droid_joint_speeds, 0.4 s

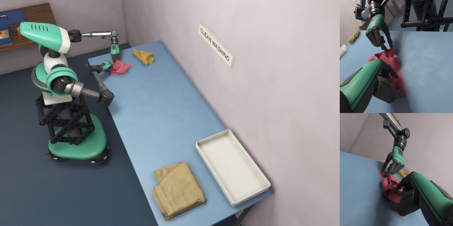R joints 68 25 -92 121 -4 -64 75, 428 133 840, 38 27 -88, 72 51 47, 15, tips 15 25 124, 15 68 125, 6 43 74, -10 40 66, -21 39 60. L joints 71 50 -62 73 108 -93 -95, 510 257 820, -1 -1 -100, 42 91 -1, 19, tips 15 -23 124, 15 -70 126, 6 -44 74, -10 -40 67, -21 -39 59. Torso joints 202. Base. Camera 161 -1613 2320, 28 57 -77, 91 -42 2

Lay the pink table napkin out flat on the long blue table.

[0.01, -0.01, -0.04, -0.05, -0.02, 0.03, 0.04, 0.84, 0.000, 0.000, 0.000, 0.000, 0.000, 0.000, 0.000, 0.000, 0.000, 0.000, 0.000, 0.000, 0.000, 0.000, 0.000, -0.01, -0.01, 0.00, -0.01, 0.00, 0.01, -0.01, 0.80, 0.000, 0.000, 0.000, 0.000, 0.000, 0.000, 0.000, 0.000, 0.000, 0.000, 0.000, 0.000, 0.000, 0.000, 0.000, 0.001, 0.000, 0.000, 0.000]
